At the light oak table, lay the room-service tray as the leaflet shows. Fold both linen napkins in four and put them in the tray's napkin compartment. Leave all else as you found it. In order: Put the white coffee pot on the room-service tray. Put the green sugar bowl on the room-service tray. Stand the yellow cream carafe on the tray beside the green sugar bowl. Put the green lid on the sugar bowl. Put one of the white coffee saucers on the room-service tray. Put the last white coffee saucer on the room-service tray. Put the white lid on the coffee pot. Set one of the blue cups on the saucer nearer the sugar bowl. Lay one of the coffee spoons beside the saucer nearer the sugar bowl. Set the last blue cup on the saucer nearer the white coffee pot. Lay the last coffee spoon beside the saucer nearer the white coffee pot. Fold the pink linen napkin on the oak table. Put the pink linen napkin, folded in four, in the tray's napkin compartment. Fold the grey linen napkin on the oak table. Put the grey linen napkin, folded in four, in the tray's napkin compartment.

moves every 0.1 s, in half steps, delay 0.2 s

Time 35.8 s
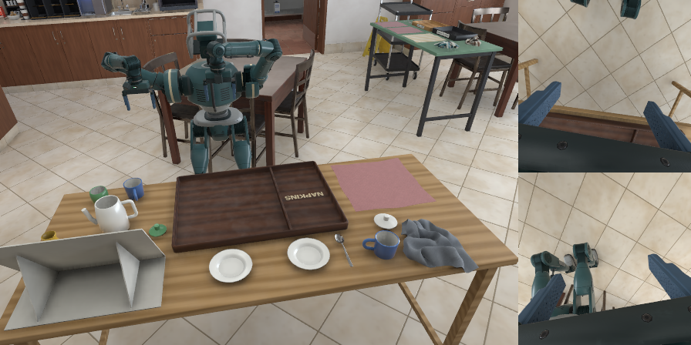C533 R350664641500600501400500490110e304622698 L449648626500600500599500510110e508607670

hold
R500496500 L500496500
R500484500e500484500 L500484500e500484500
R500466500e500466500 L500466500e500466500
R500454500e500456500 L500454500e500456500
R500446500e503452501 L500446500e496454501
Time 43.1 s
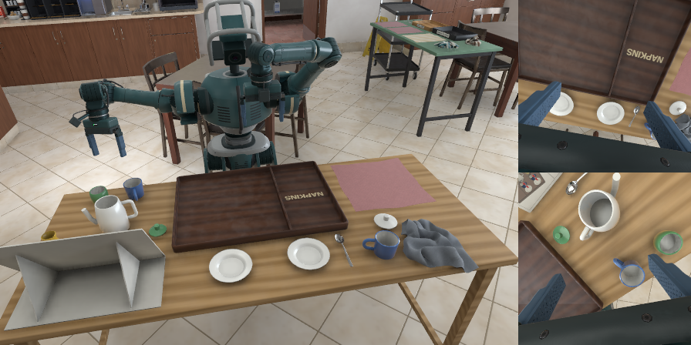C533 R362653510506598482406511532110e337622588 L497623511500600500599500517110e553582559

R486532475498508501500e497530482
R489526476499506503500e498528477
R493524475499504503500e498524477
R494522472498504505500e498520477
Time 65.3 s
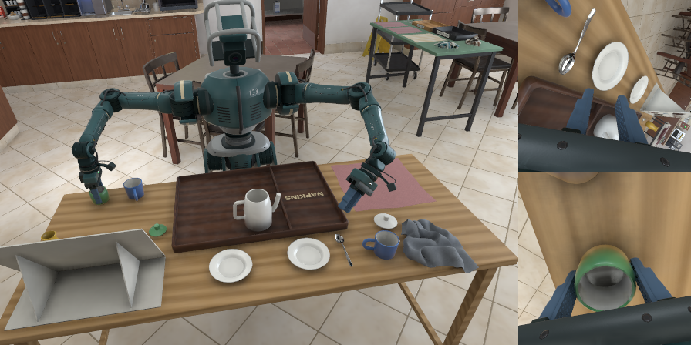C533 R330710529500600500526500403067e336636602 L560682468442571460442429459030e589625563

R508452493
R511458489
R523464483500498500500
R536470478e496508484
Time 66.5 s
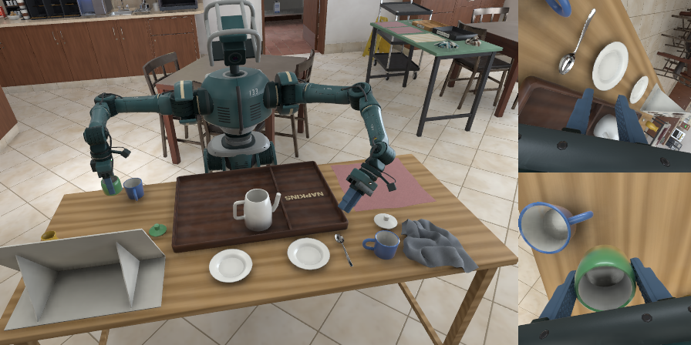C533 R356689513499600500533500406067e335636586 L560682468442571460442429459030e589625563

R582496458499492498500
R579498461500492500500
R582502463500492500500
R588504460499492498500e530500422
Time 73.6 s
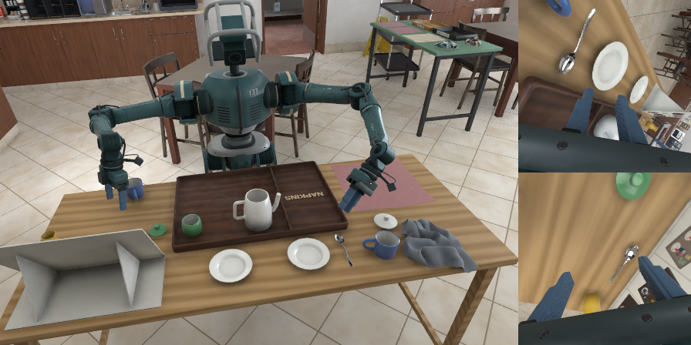C533 R369682481488598483573497432086e342636558 L560682468442571460442429459030e589625563

R430500479492494507500
R429502478492494507497
R431504475493494509500
R432504472493494509500
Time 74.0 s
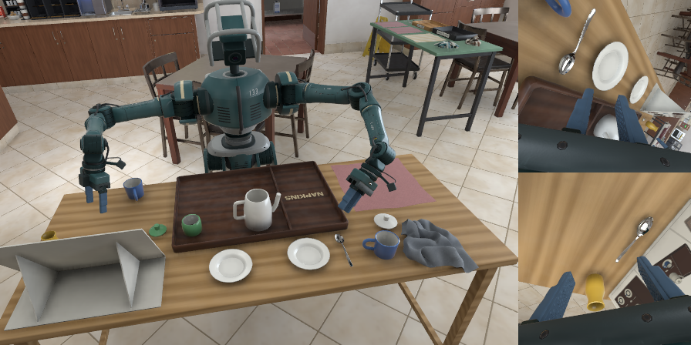C533 R353682477484596477577497436083e340637562 L560682468442571460442429459030e589625563

R433504470492494507500
R434506467492494507496
R439506470492496507500e504494488 Le499500498
R446506471492496507500
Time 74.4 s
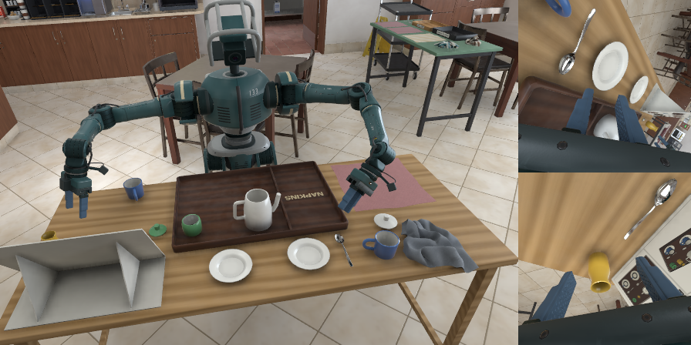C533 R338683471480594471580499440080e340637562 L560682468442571460442429459030e589625563

R459504477494496507500
R472506483498498505500
R486502490
R495500498498500501500
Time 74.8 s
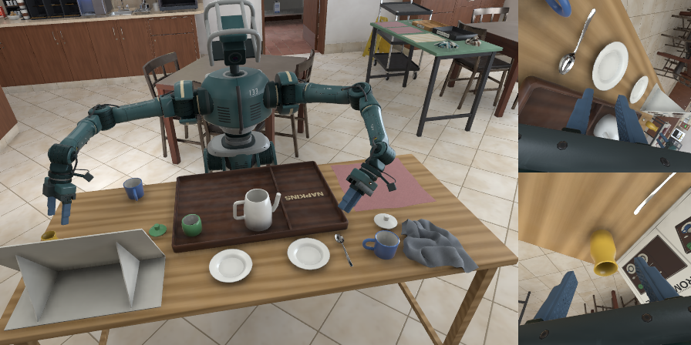C533 R326684465477591466582500443076e341637559 L560682468442571460442429459030e589625563

R500500500
hold
hold
R499512496
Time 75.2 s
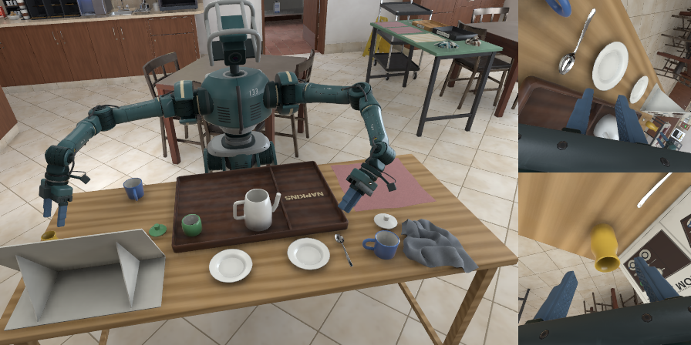C533 R324684464476591465582500443076e342637558 L560682468442571460442429459030e589625563

R495524491
R492538486
R492544484
R489548483
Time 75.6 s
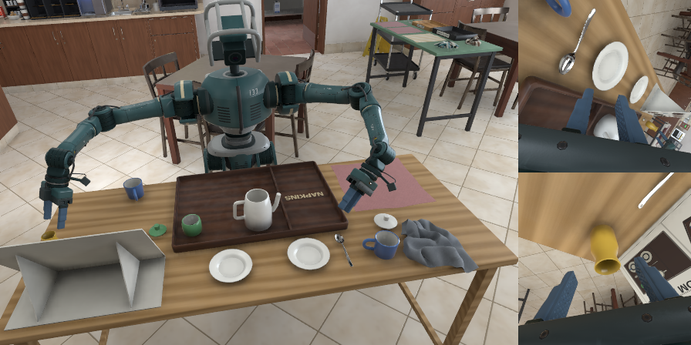C533 R324687463476591465582500443076e342637557 L560682468442571460442429459030e589625563

R489546483
R489546483
R489544483
R490538485
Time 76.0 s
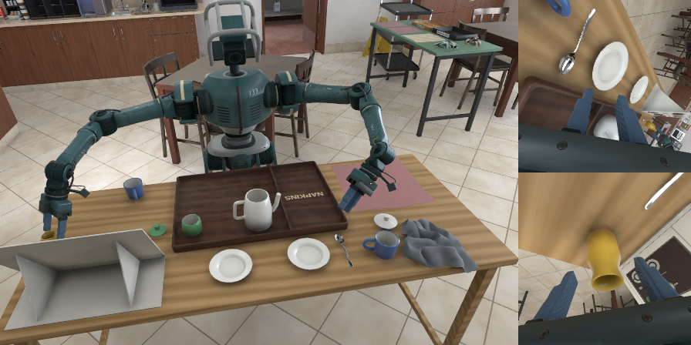C533 R322697459476591465582500443076e344640553 L560682468442571460442429459030e589625563

R491530488
R495524491500502500500
R495516493
R497508497500500500500
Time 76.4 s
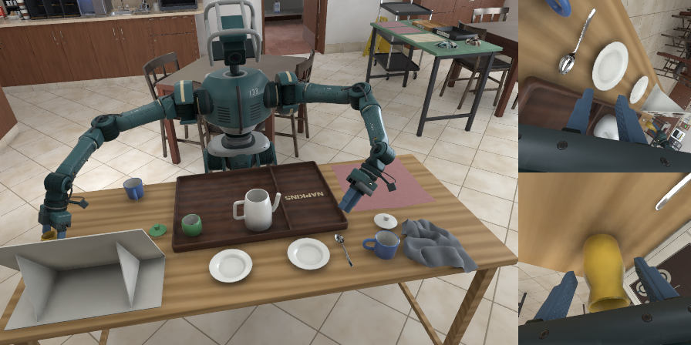C533 R319705456476591465582500443076e347642548 L560682468442571460442429459030e589625563

hold
hold
R500500500500500500496
hold
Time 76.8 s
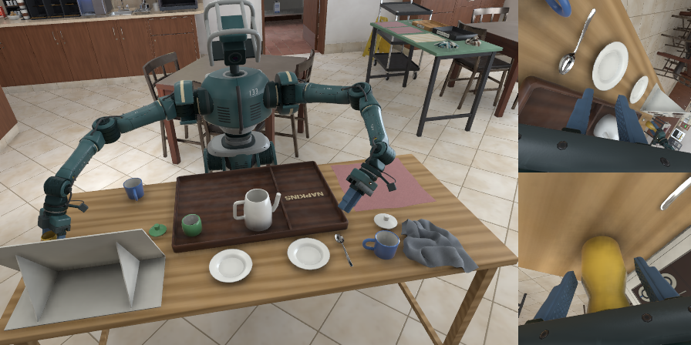C533 R319707455476591465582500443076e348643547 L560682468442571460442429459030e589625563

R500500500500500500496
R500500500500500500496
R500500500500500500496
R500500500500500500496
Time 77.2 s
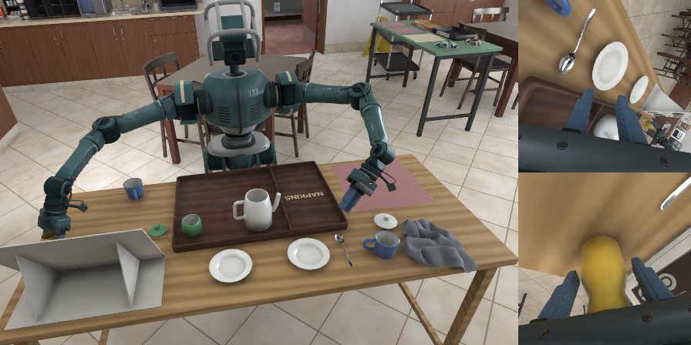C533 R319708455476591465582500443068e348643547 L560682468442571460442429459030e589625563

R500500500500500500496
R500500500500500500496
R500500500500500500496
R500500500500500500496
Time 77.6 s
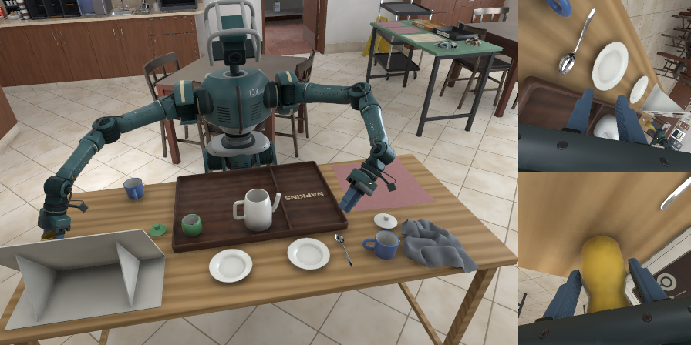C533 R319708455476591465582500443060e348643547 L560682468442571460442429459030e589625563

R500500500500500500496
R500500500500500500496
R500500500500500500496
R500500500500500500496
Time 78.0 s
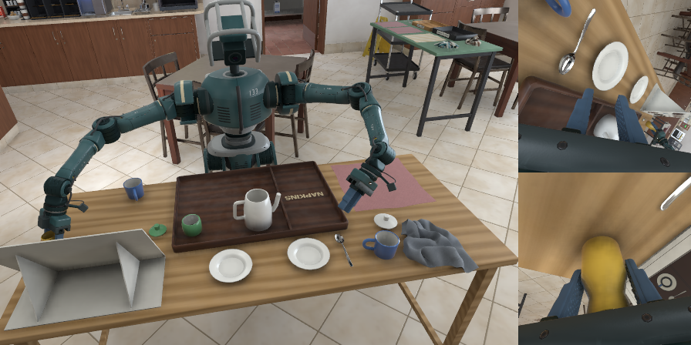C533 R319708455476591465582500443052e348643547 L560682468442571460442429459030e589625563

R500500500500500500496
hold
R500500500500500500496
R500500500500500500505
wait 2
R501486502
R501470504500498500500
R504454505500496500500
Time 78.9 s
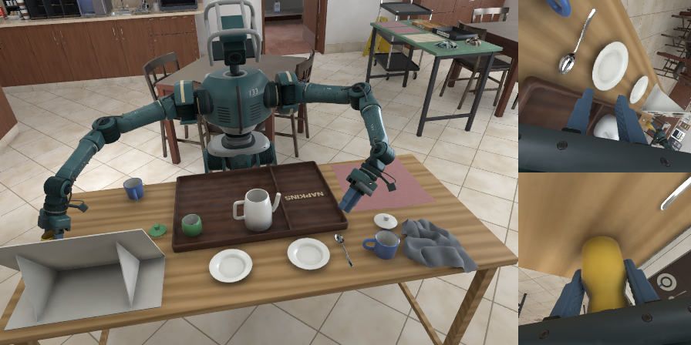C533 R319707455476591466582500443050e348643547 L560682468442571460442429459030e589625563

R508446505500494500500
R510450509500492500500
R513460512500490500500
R523468515500490500500
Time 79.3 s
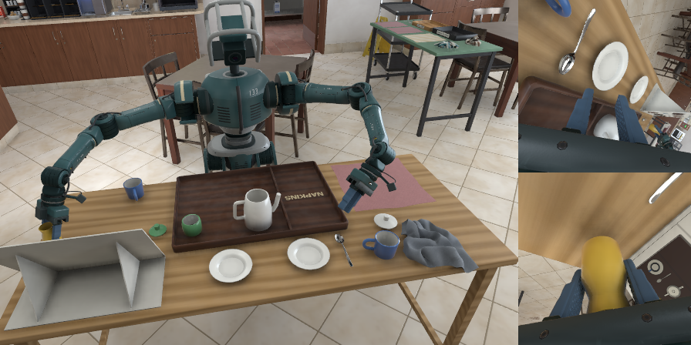C533 R320698457477591465584500445050e346641549 L560682468442571460442429459030e589625563

R537470518500488500500
R550474524500484500500
R559476527500482500500
R571476529500482500500
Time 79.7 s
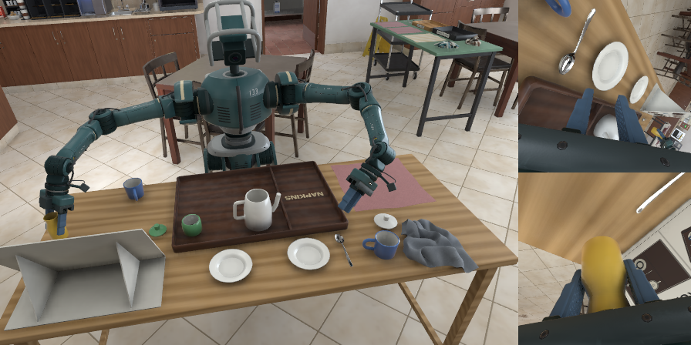C533 R326691460480591463588500453050e343639555 L560682468442571460442429459030e589625563

R580478530500480500500
R587480531500478500500
R592482534500478500500
R598484533502478499500
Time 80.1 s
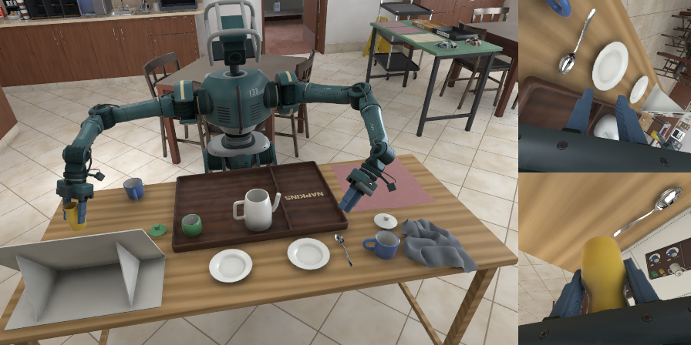C533 R342686466485590460594501466050e340637562 L560682468442571460442429459030e589625563

R601486530501476497500
R601490528502476499500
R601492528500476500500
R601492524500476500500
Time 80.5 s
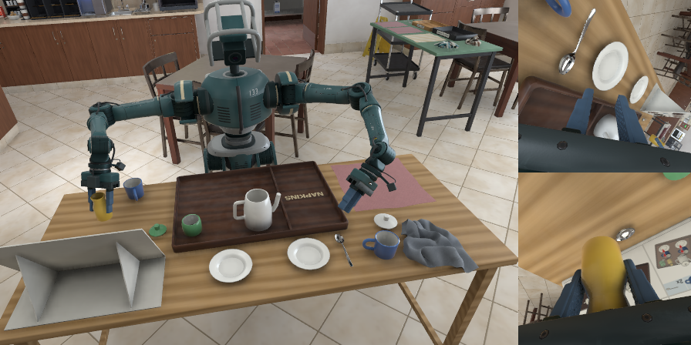C533 R363683473492591458599500483050e339637566 L560682468442571460442429459030e589625563

R598494521500476500500
R593496514502476499500e510494470 Le499500498
R590498511502476499500
R595498507499476498500
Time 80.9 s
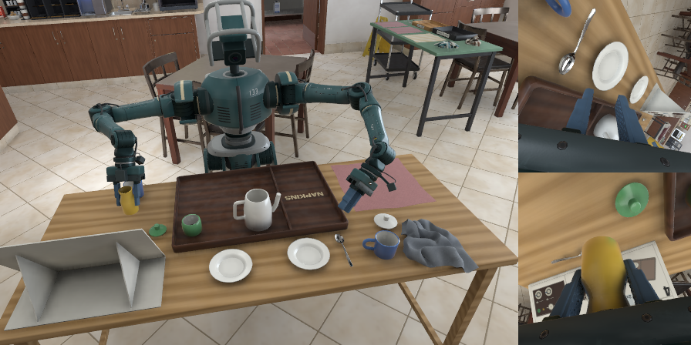C533 R385681478500591457600501501050e340637563 L560682468442571460442429459030e589625563

R599502507500474500500
R605502505500472500500
R609502506500470500500
R609502506500468500500e539498438
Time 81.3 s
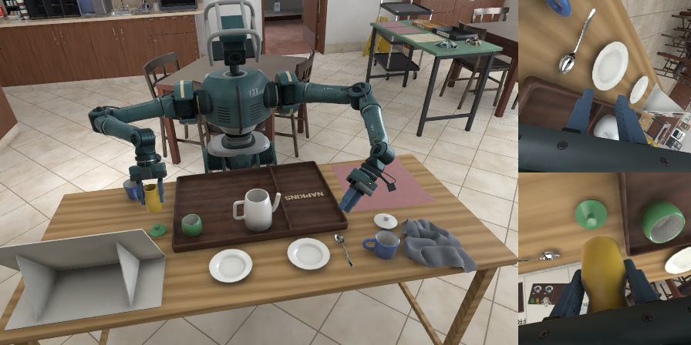C533 R405681480508591459598501520050e344636554 L560682468442571460442429459030e589625563

R608504504499468498500e543498439
R604504503499470498500e546500442
R599504503500472500500e551502442
R591502504500474500500e549500449
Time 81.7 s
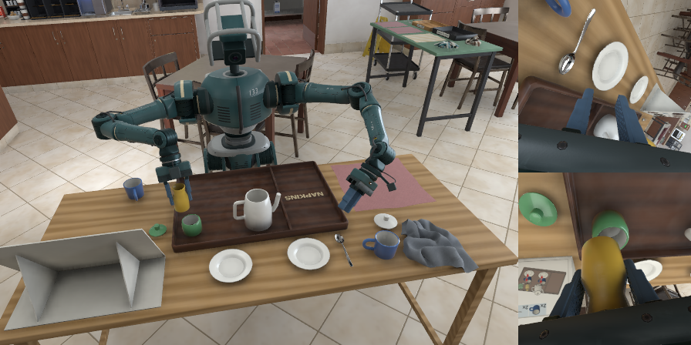C533 R429682481517591461591500542050e352636541 L560682468442571460442429459030e589625563

R581504504500476500500e546500457
R565506501499478498500
R549508501499482498500
R532508499500488500500
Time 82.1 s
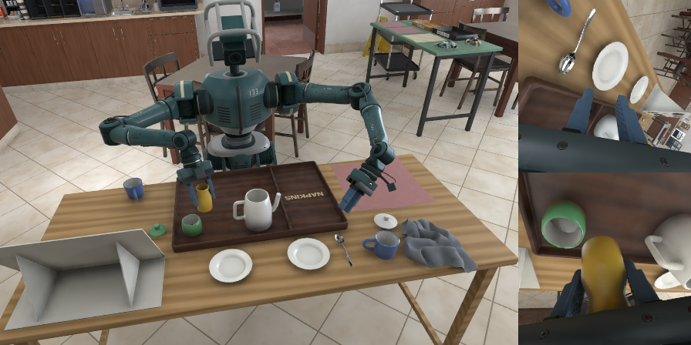C533 R448683482524591466581501558050e363637529 L560682468442571460442429459030e589625563

R520512497500492500500
R511522496500494500500
R507534497500496500500
R506542498500496500500
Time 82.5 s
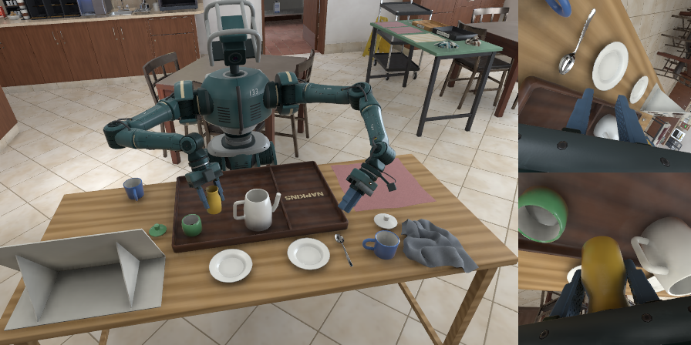C533 R454686481527591468576500565050e368638525 L560682468442571460442429459030e589625563

R505548496500496500500
R503550497
R501548497500498500500
R502538499
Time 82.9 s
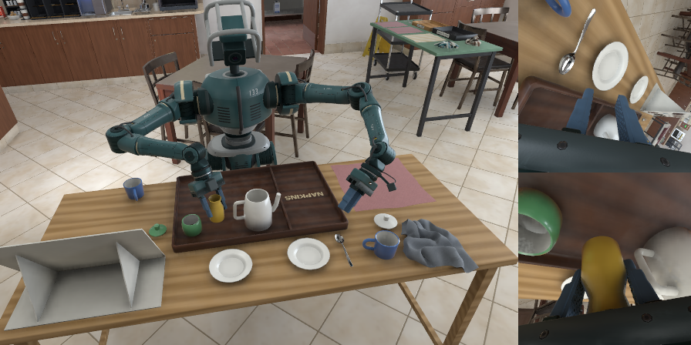C533 R456695480528591469574500568050e370642525 L560682468442571460442429459030e589625563

R502526499
R500514500
hold
hold
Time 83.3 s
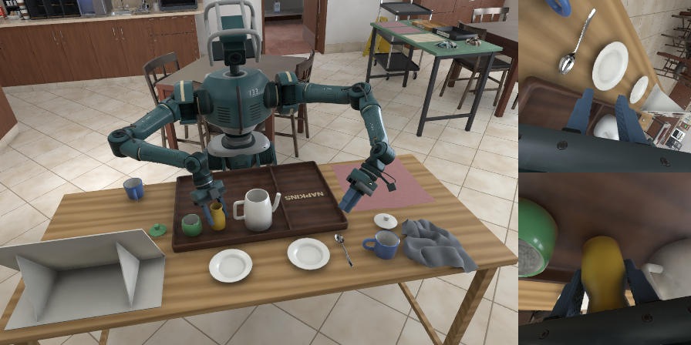C533 R456703480528591469573500568050e370646525 L560682468442571460442429459030e589625563

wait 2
R499500498
R499504498
hold
R501504502
R501504502
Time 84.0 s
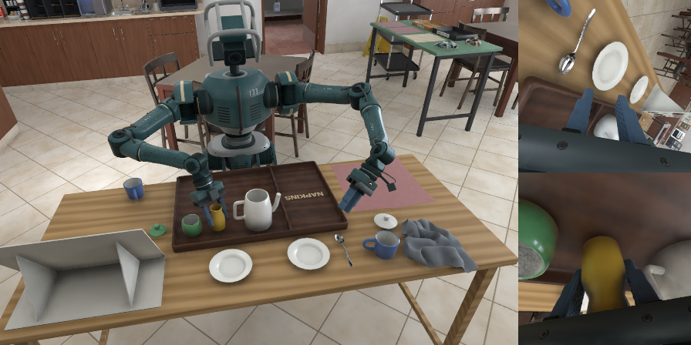C533 R456704480528591469573500568050e370646525 L560682468442571460442429459030e589625563

R500504500
R500504500
R500504500
R500504500
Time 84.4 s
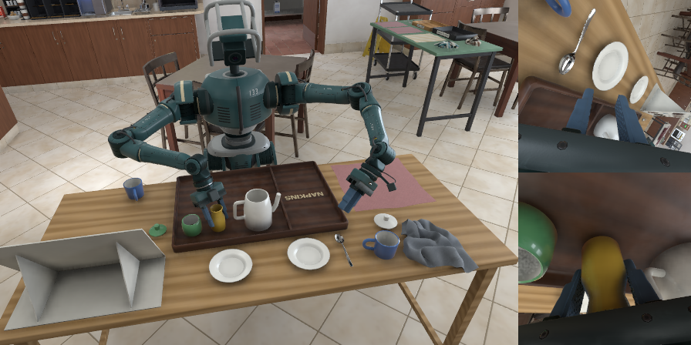C533 R456705480529591469573500568050e370647525 L560682468442571460442429459030e589625563

R500504500
R500504500
R500504500
R500504500
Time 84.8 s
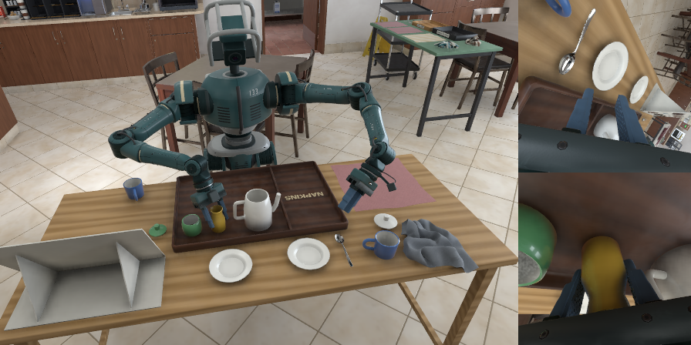C533 R456706480529591469573500568050e370647525 L560682468442571460442429459030e589625563

R500500500
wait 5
R500500500500500500516
hold
hold
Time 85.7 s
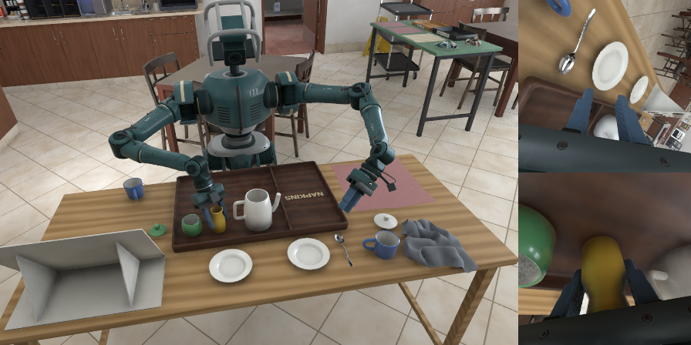C533 R456706480529591469573500568050e370648525 L560682468442571460442429459030e589625563

hold
hold
hold
R498486507
R496472512
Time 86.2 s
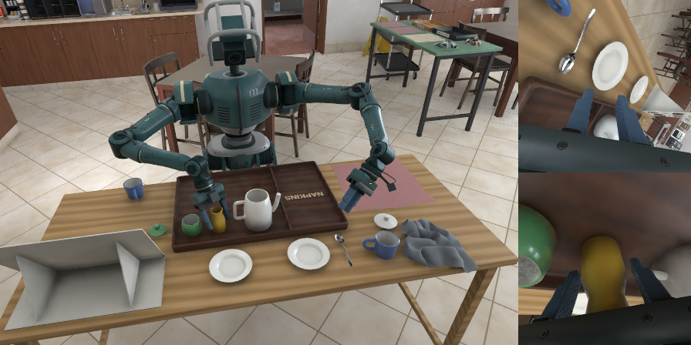C533 R456706480529591469573500568066e370648525 L560682468442571460442429459030e589625563

R495458515
R492452518
R488450519
R484450519
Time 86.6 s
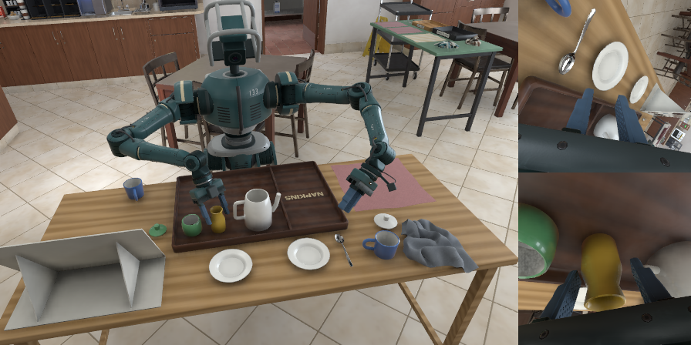C533 R455700482529591469573500568066e369645526 L560682468442571460442429459030e589625563

R482456515
R481464512
R481474505
R477480502502502499497
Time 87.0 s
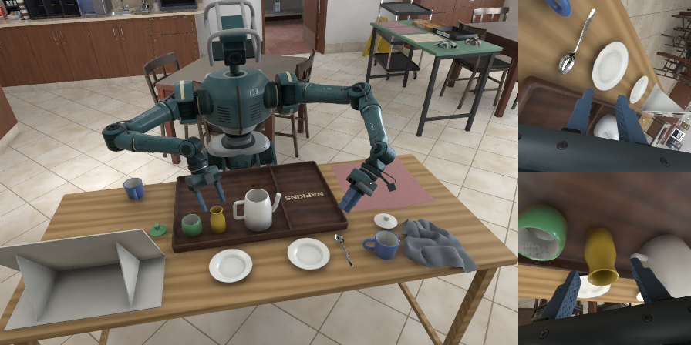C533 R452690486529591469573500568066e365641528 L560682468442571460442429459030e589625563

R472484500506510500500
R466486500510516503500
R461490500513522501497
R457492499516526503496
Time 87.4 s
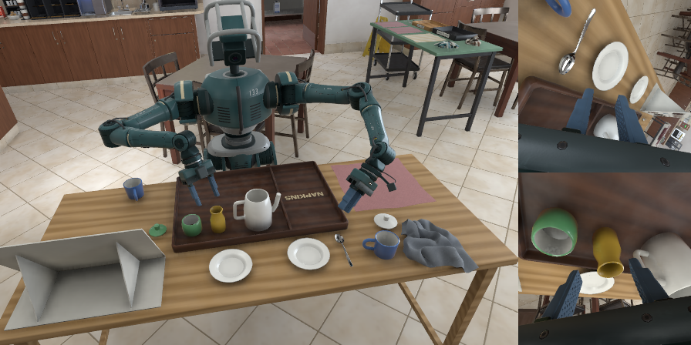C533 R447685487528591470575499566063e361639531 L560682468442571460442429459030e589625563

R453492501518530502497
R451492499519532504496
R449494500519532504496e487488511
R449496500519532504495e488488513 Le500500500
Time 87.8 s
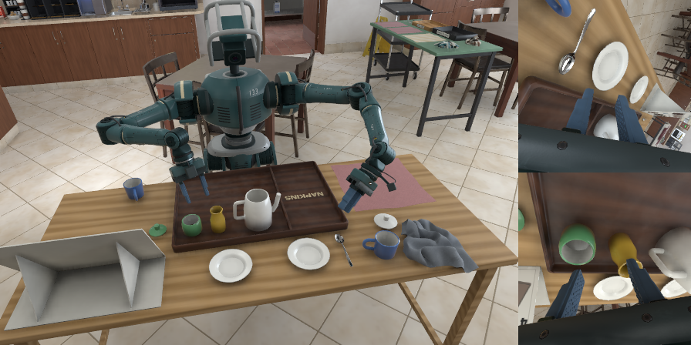C533 R438683487521595476586494550057e359638533 L560682468442571460442429459030e589625563

R448498498518532502500e488494513
R450500498516530503500e490496512
R452504497514528503500
R452510497512528504495
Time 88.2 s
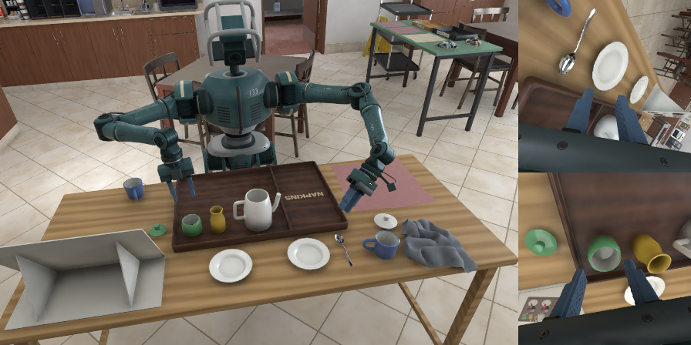C533 R426682487514598484596490526050e356636536 L560682468442571460442429459030e589625563

R450518493510528505500
R450526491508526505500
R449534489509526507500
R448540488509526507496
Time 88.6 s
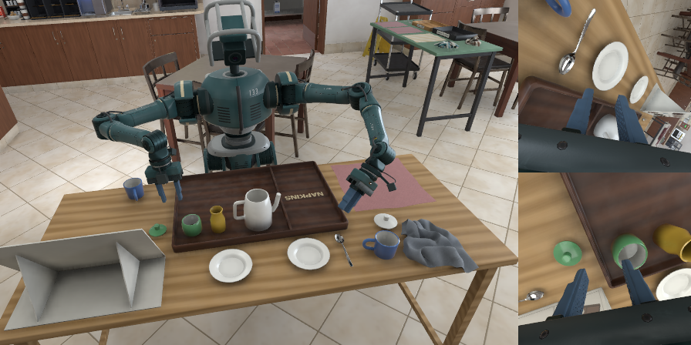C533 R416684486509599491600491504045e353636539 L560682468442571460442429459030e589625563

R450540487508526505500
R455538489508524505500
R467530491506518504500
R476522494503512503500
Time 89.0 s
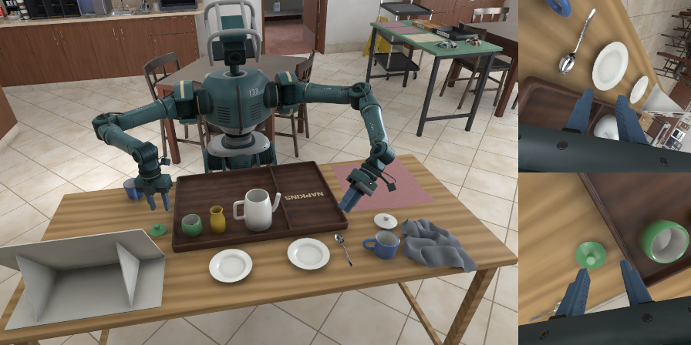C533 R405692483503600497599496484041e352638541 L560682468442571460442429459030e589625563

R488512496501506502500
hold
R500500500
hold
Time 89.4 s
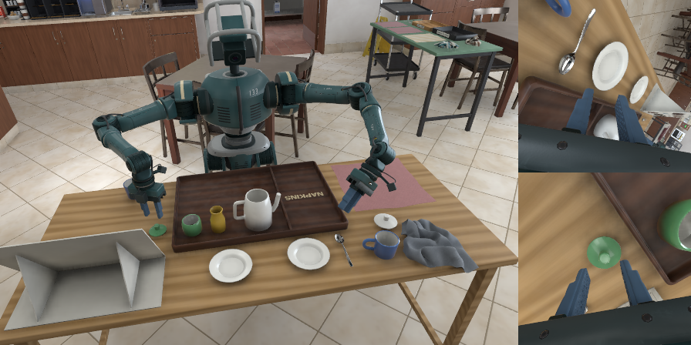C533 R399697482501600500597499474041e352639541 L560682468442571460442429459030e589625563

hold
R500508500
R500518500
R501530502
R503538501501500502500
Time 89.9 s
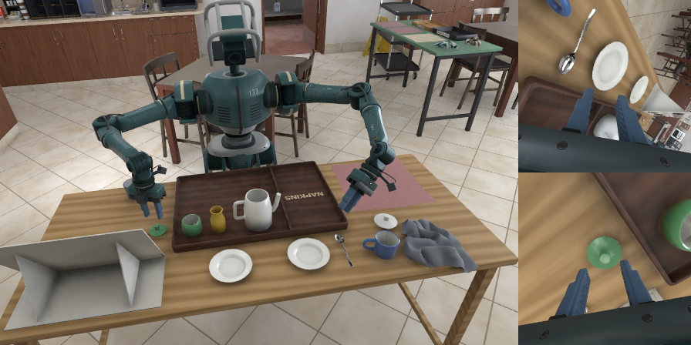C533 R399698482500600500597500474041e352639541 L560682468442571460442429459030e589625563

R502540499
R500540500
R499530503
R501520502
